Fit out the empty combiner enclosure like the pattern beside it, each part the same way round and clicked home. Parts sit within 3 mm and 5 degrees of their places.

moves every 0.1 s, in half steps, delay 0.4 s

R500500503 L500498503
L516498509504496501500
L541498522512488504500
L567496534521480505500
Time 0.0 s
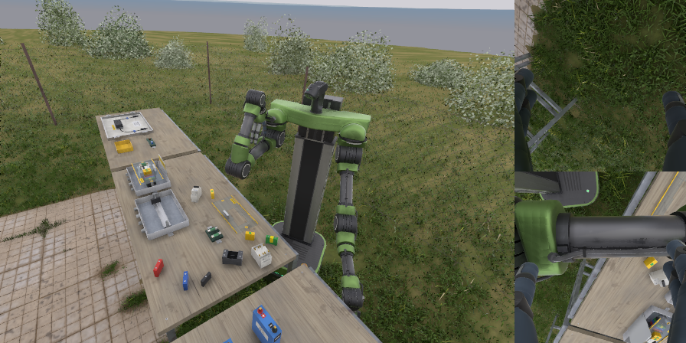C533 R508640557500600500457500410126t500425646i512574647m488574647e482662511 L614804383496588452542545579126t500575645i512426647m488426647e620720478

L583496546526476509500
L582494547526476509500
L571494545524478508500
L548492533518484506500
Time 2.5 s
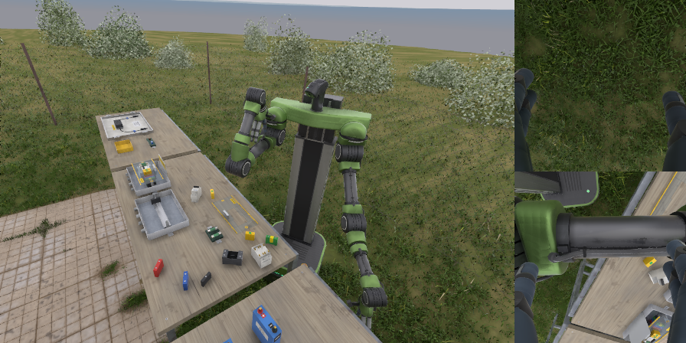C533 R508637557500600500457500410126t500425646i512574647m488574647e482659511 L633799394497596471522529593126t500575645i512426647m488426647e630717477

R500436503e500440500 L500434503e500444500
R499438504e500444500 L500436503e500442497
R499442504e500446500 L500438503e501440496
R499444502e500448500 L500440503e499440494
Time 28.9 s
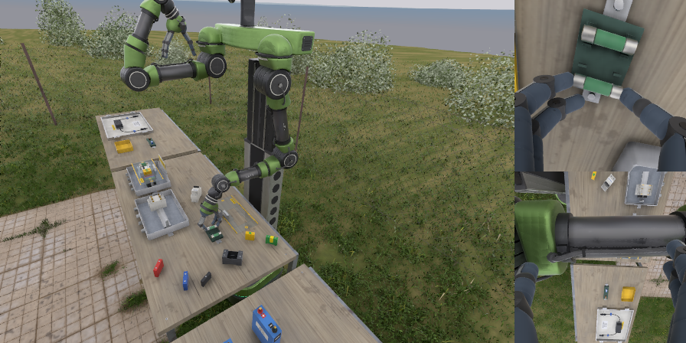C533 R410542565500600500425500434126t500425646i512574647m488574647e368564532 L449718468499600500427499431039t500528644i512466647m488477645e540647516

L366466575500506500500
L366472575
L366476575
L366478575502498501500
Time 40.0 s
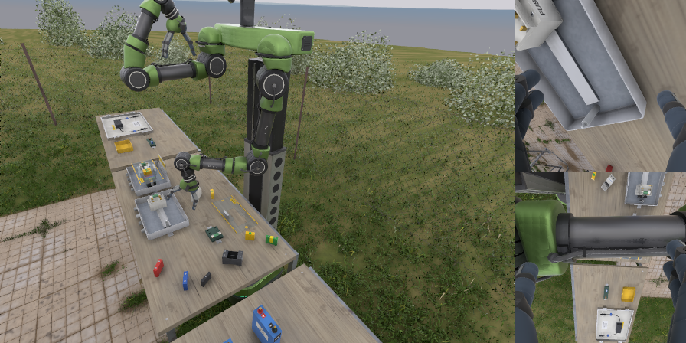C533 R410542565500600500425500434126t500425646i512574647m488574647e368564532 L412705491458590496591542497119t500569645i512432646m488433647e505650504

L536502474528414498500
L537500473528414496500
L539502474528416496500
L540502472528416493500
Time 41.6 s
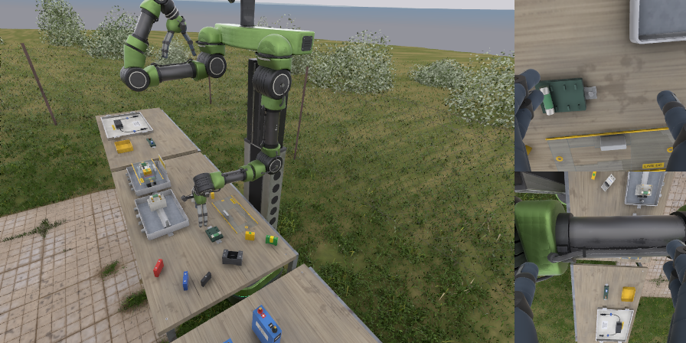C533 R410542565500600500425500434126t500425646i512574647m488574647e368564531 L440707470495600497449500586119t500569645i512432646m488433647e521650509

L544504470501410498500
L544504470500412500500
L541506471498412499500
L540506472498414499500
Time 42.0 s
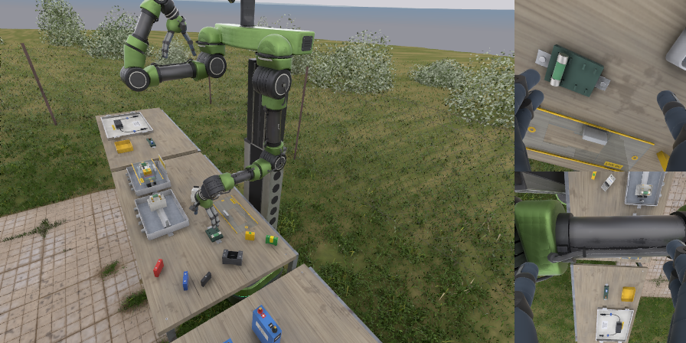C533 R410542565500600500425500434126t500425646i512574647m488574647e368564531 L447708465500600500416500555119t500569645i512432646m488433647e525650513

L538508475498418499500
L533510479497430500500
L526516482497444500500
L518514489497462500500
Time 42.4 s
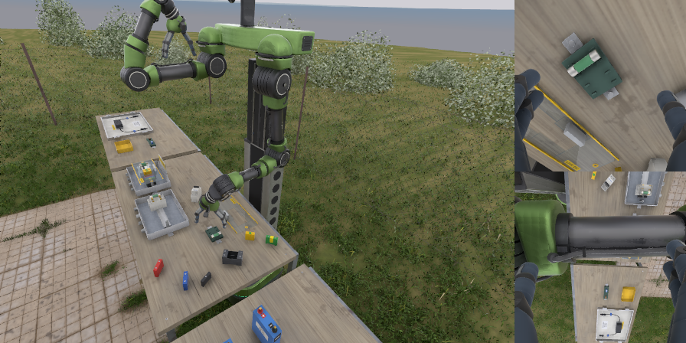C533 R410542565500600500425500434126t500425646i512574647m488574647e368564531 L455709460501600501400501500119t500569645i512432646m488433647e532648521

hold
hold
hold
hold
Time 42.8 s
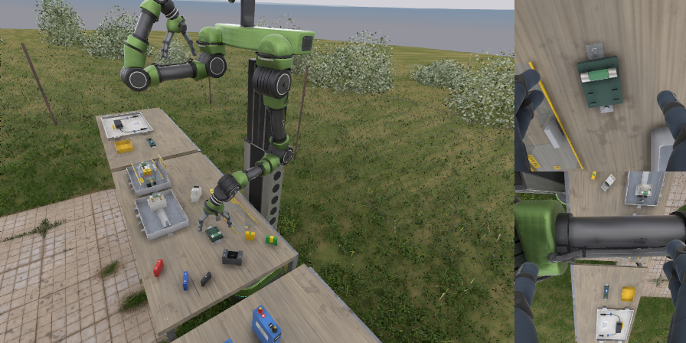C533 R410542565500600500425500434126t500425646i512574647m488574647e368564531 L459711456500600500406500467119t500569645i512432646m488433647e535647524

hold
hold
hold
L500500503
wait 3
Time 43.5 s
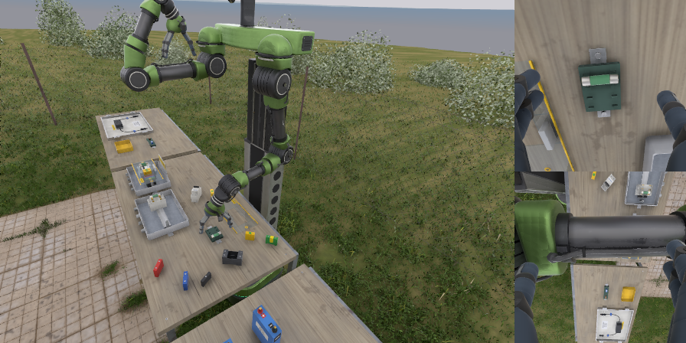C533 R410542565500600500425500434126t500425646i512574647m488574647e368564531 L460712456500600500408500462119t500569645i512432646m488433647e536646525

L502522501t500495500i500505500m500504500
L500542500502500501500t500488500i500512500m500511500
L500554500t500488500i500512500m500511500
L498550499t500488500i500512500m500511500
L500538500t500488500i500512500m500511500
L500528500t500488500i500512500m500511500
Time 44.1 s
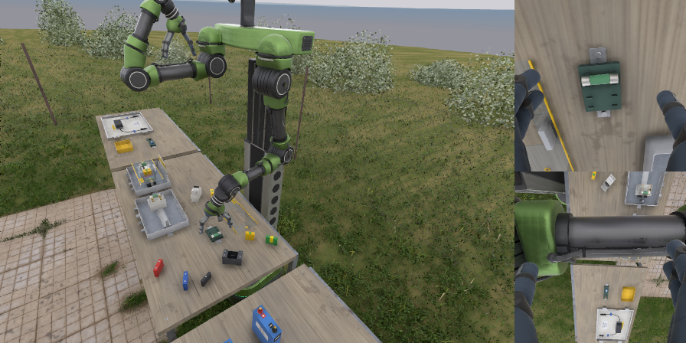C533 R410542565500600500425500434126t500425646i512574647m488574647e368564531 L460712456500600500408500462117t500568646i512433647m488434647e536646525

L502516501t500488500i500512500m500511500
Lt500488500i500512500m500511500
Lt500488500i500512500m500512500
Lt500488500i500512500m500512500
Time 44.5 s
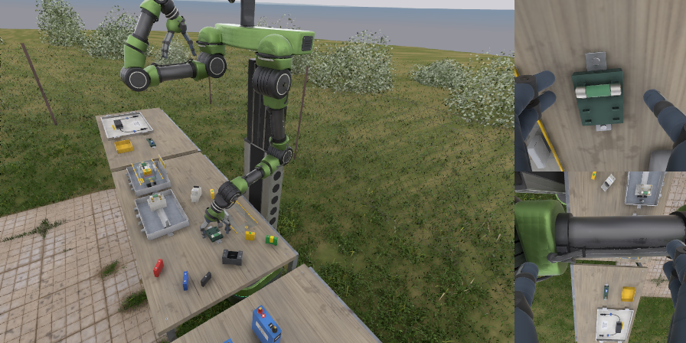C533 R410542565500600500425500434126t500425646i512574647m488574647e368564531 L459721456500600500408500462083t500550646i512451647m488450647e534647523

Lt500495500i500505500m500511500
Lt500495500i500505500m500505500
Li500501500m500501500
Lt500493498i500504499m500503499
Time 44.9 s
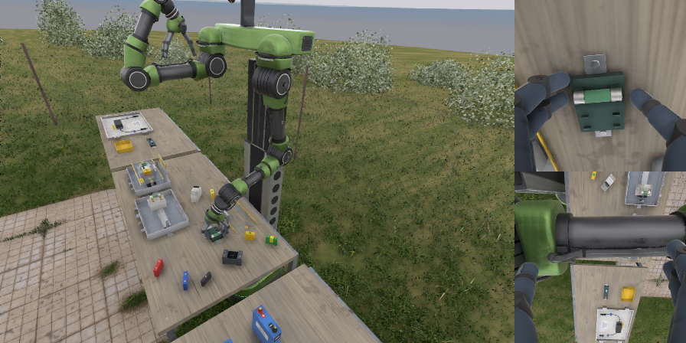C533 R410542565500600500425500434126t500425646i512574647m488574647e368564531 L459723456500600500408500462059t500538646i512463647m488461647e534647523

Lt500490497i500506498m500507498
Lt500489497i500507499m500510498
L498490503500510500500i500506499m500512498
L490472507500526500500m500514498
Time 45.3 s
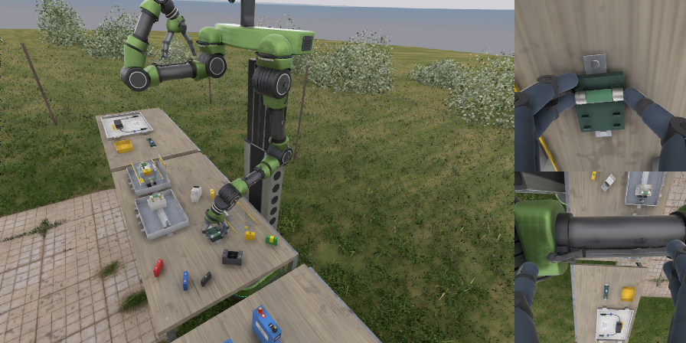C533 R410542565500600500425500434126t500425646i512574647m488574647e368564531 L459723456500600500408500462046t500532646i512470647m488467647e534647523

L479462512500550500500i500503499m500514497
L470464518500570500500i500502500
L463472520500586500500
L459480522500592500500
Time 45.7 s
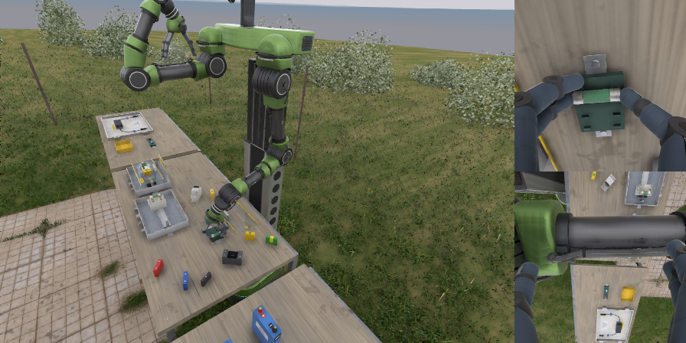C533 R410542565500600500425500434126t500425646i512574647m488574647e368564531 L459723456500600500407500463040t500528644i512476645m488466647e534647523

L458484524499596502500
L458486527500596503500t500492499i500499500m500512498
L458486527499596502500t500493499m500511498
L457486525498594503500
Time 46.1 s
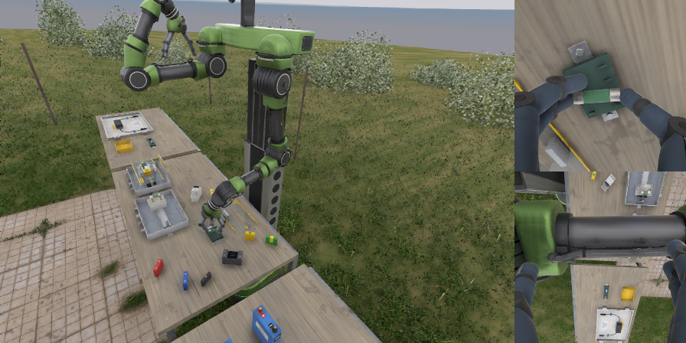C533 R410542565500600500425500434126t500425646i512574647m488574647e368564531 L454717459501600500400501504038t500528644i512479645m488466647e530648519

L457488525494594505500t500494499i500499500m500510498
L456488527492594507500i500499500
L454488529489594509500m500511498
L453488530483592513500t500494499m500512498
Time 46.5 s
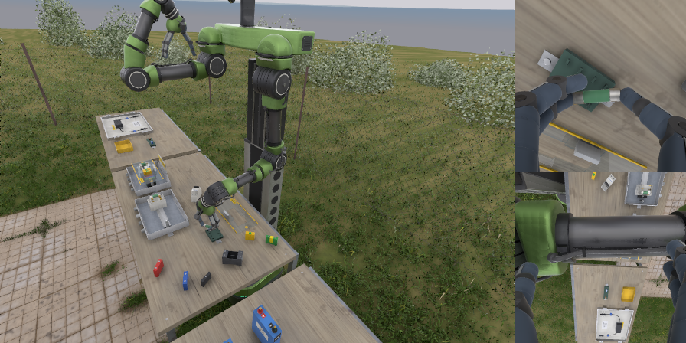C533 R410542565500600500425500434126t500425646i512574647m488574647e368564531 L447715462500600499413500550039t500528645i512478645m488466647e525650513

L454488529479592515500
L456490530477590515500
L457490528475590514500
L460490528475590511500
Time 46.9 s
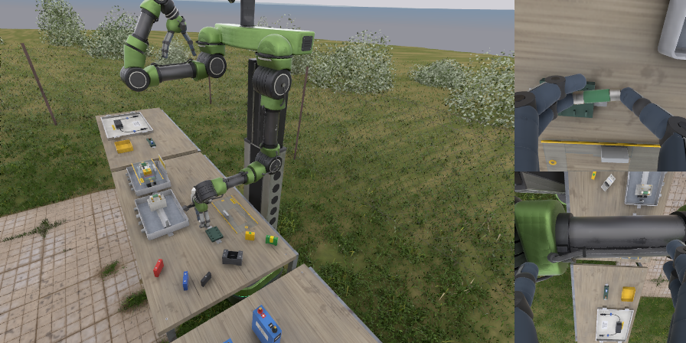C533 R410542565500600500425500434126t500425646i512574647m488574647e368564531 L440713467495600495452502588040t500529645i512477645m488466647e519650507

L461492526473590510500
L461492526474592508500
L462492525474592506500
L464492523473592503500
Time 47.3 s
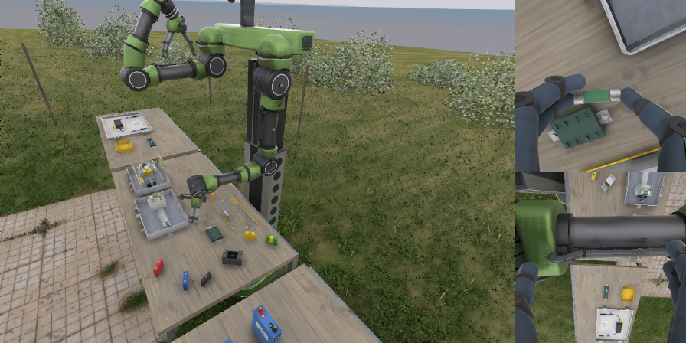C533 R410542565500600500425500434126t500425646i512574647m488574647e368564531 L432712471483598488502513599040t500529645i512477645m488466647e515650504

L465492521473590500500
L466492522473590500500
L466492522474590498500
L466492520475592497500
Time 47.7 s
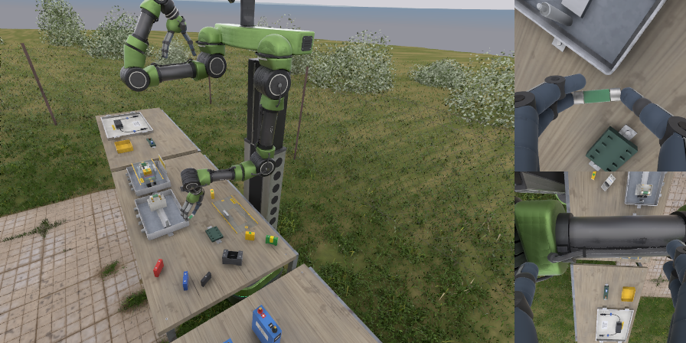C533 R410542565500600500425500434126t500425646i512574647m488574647e368564531 L424710476469594486556530577040t500529645i512477645m488467647e511650503

L466492520475592494500
L465492521474592491500
L465492521475592490500
L464492523475590487500
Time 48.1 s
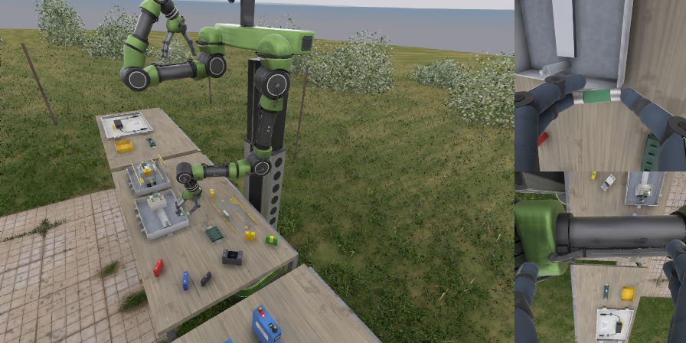C533 R410542565500600500425500434126t500425646i512574647m488574647e368564531 L418709479463592488583538540040t500529645i512477645m488467647e507650502

L462492522476590485500
L461490523476590482500
L458490524478590479500
L457490525480590476500
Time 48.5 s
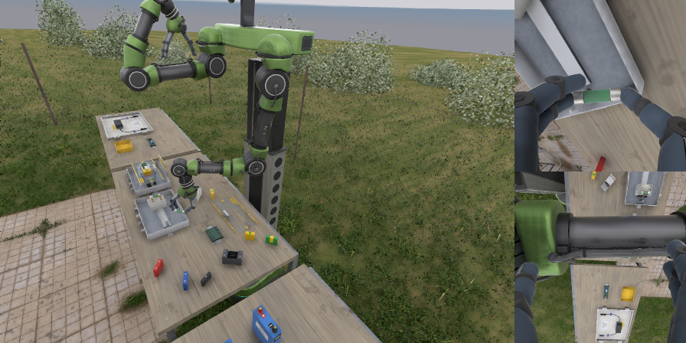C533 R410542565500600500425500434126t500425646i512574647m488574647e368564531 L412708482463593495592536486040t500529645i512477645m488467647e502649502

L454490526482590474500
L450490528483590473500
L449490529484590474500
L448490531486590475500
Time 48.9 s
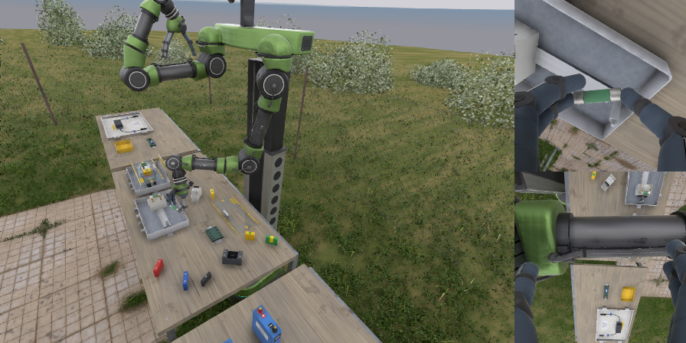C533 R410542565500600500425500434126t500425646i512574647m488574647e368564531 L404707486473596500570520432040t500529645i512477645m488467647e492647504

L449490529491592479500
L449490529493594482500
L452492529495594489500
L453492527496594495500
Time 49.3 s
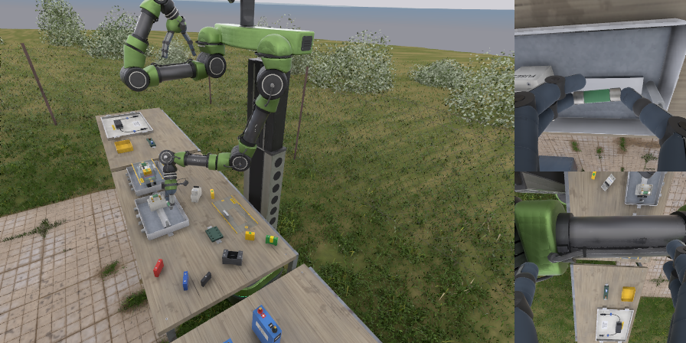C533 R410542565500600500425500434126t500425646i512574647m488574647e368564531 L397706490487599501535506406040t500529645i512477645m488467647e485645505

L457492525498594499500
L457492525500596500500
L457494525502594501500
L458496524502588501500
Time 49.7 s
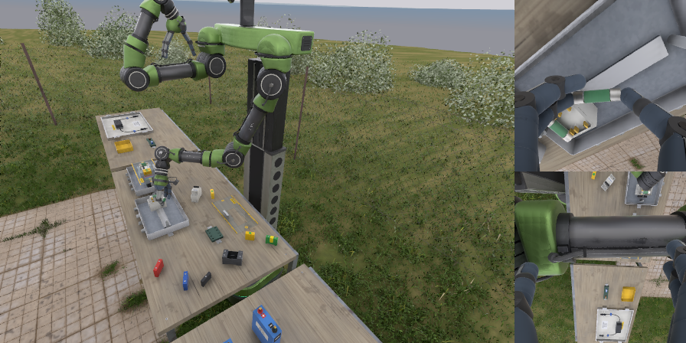C533 R410542565500600500425500434126t500425646i512574647m488574647e368564531 L388704495499600500482500402040t500529645i512477645m488467647e478642508

L463498520500578503500
L471504516499562502500
L482506511499544502500
hold
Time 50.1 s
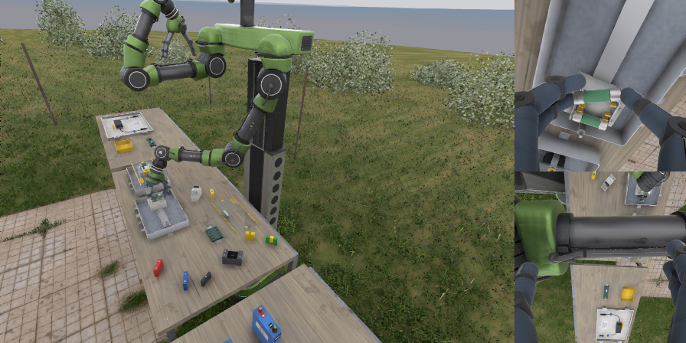C533 R410542565500600500425500434126t500425646i512574647m488574647e368564531 L380704500501600500433501426040t500529645i512477645m488467647e478642508

hold
L503500500502502501500
hold
L503498500
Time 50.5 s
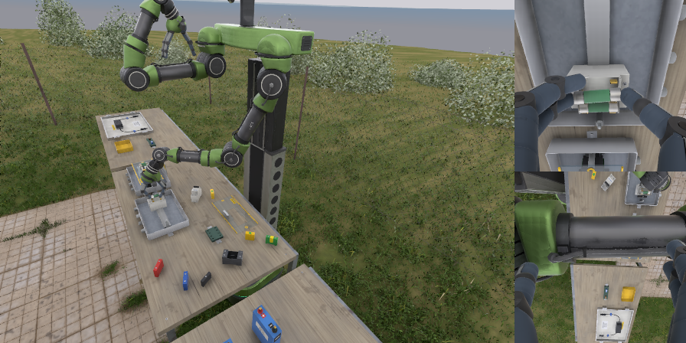C533 R410542565500600500425500434126t500425646i512574647m488574647e368564531 L374704503501600499410500457040t500529645i512477645m488467647e476641507

L503498500
L503502500504502495500
L506508499507504490500
L506512499507504490500
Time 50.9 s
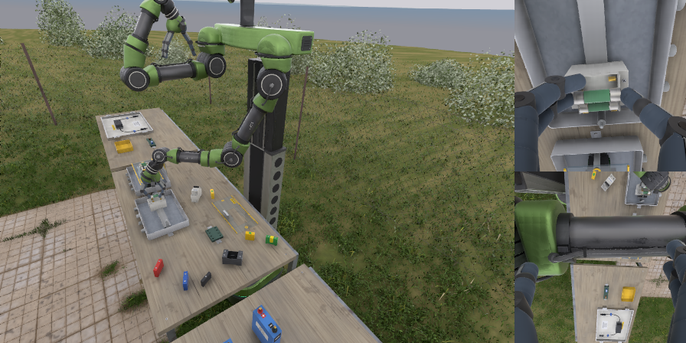C533 R410542565500600500425500434126t500425646i512574647m488574647e368564531 L374705503500600500408500461040t500529645i512477645m488467647e476641507

L506514499
L503512500
L503508500
L502506501
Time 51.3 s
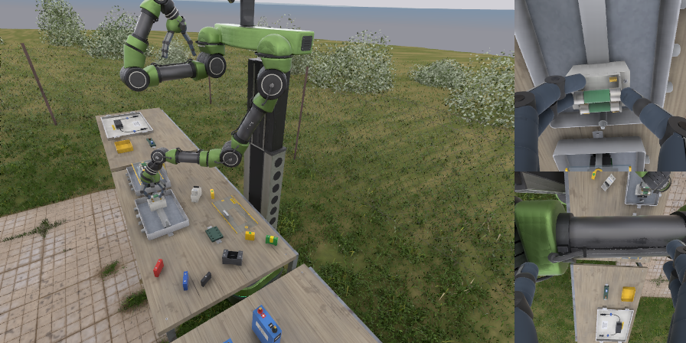C533 R410542565500600500425500434126t500425646i512574647m488574647e368564531 L374706503503600502407504462040t500529645i512477645m488467647e475641506

L500504500
L498502499
L501502498498500506500
L503502500496500509500
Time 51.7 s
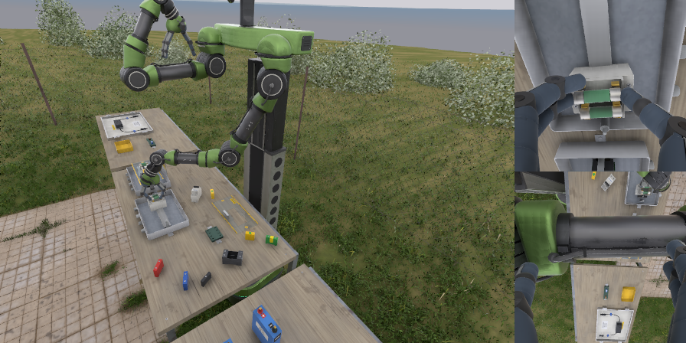C533 R410542565500600500425500434126t500425646i512574647m488574647e368564531 L374708503505600503407506463040t500529645i512477645m488467647e474640506

L507504500t500495499m500510498
L506502502496500505500
hold
Li500499500m500511497
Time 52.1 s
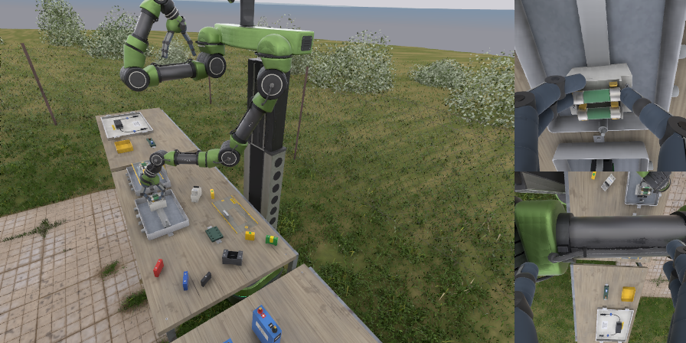C533 R410542565500600500425500434126t500425646i512574647m488574647e368564531 L374709503503600503407504463040t500529645i512477645m488466647e475641506

L503500500
hold
Lt500492499i500501500m500512498
Lt500491498i500502500m500513498
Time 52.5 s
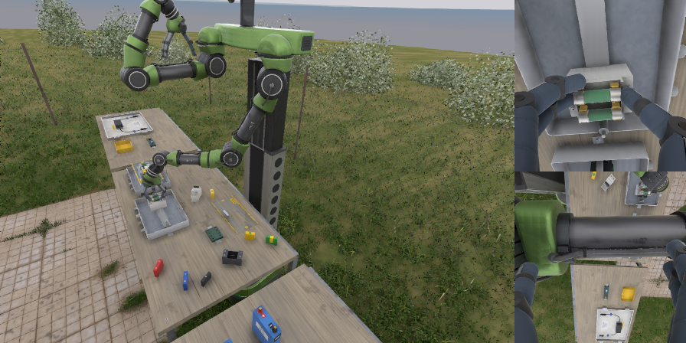C533 R410542565500600500425500434126t500425646i512574647m488574647e368564531 L374709503501600501407501463040t500529645i512477645m488467647e476641507

Lt500490498i500503500
Lt500491498i500502500
L504498498t500492498i500501500m500512498
L505498496t500494499i500498500m500511498
